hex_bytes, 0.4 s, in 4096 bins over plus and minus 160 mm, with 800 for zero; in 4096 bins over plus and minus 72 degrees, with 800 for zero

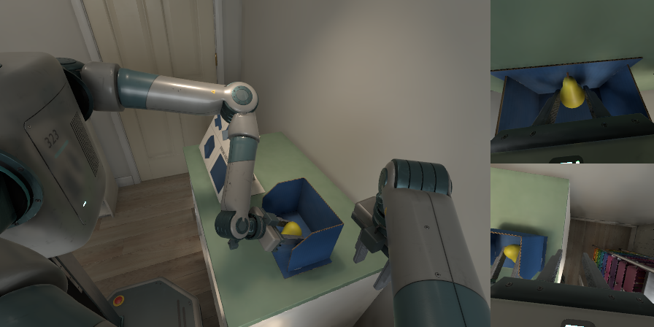R 282 468 257, 13 99 5, 32 0 -95, 50. L 172 604 459, 74 56 36, -43 0 90, 56. Base. Camera 1432, 1 59 81, 100 -2 0

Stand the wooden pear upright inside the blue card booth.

8008008008008008009B265B7F86D68027F97D0AB0800800800
